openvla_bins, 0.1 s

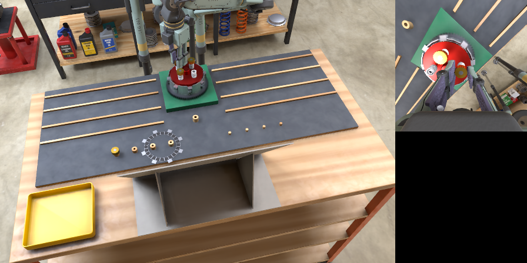R -70 -250 1193, 3 61 79, -77 -49 41, 24. Base. Camera 926, -3 -61 -79

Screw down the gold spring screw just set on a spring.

128 128 128 128 128 128 80 128 128 128
